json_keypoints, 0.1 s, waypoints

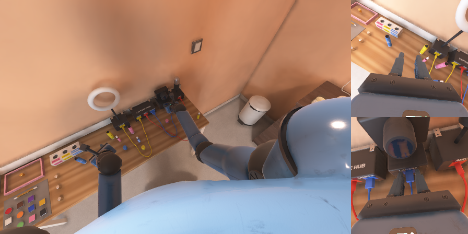R 702 -147 846, 74 19 -65, 25 -97 0, 31. L 414 270 1012, 61 45 -64, 60 -80 0, 31. Base. Camera 96 -21 1656, 51 -16 -85, -30 -95 0
{"right": {"points": [613.0, -169.6, 924.0, 695.3, -122.1, 846.3, 708.0, -171.3, 846.4]}, "left": {"points": [340.1, 215.9, 1089.1, 429.1, 250.1, 1011.9, 398.8, 290.8, 1011.7]}, "base": [0.0, 0.0, 0.000]}

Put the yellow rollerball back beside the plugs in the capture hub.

{"right": {"points": [586.6, -197.0, 947.2, 659.0, -136.1, 868.6, 680.5, -185.5, 868.6]}, "left": {"points": [339.8, 216.4, 1089.3, 428.7, 249.9, 1011.8, 398.6, 290.8, 1011.6]}, "base": [-0.3, -0.1, 0.000]}
